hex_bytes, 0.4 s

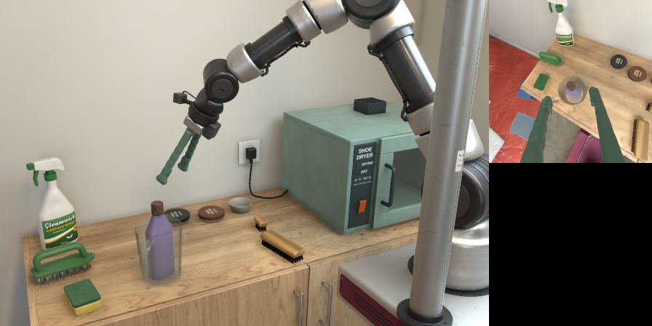R -169 416 1081, -46 87 20, 41 1 91, 77. Camera 719, 0 34 94, 100 0 0

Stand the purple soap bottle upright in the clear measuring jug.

done
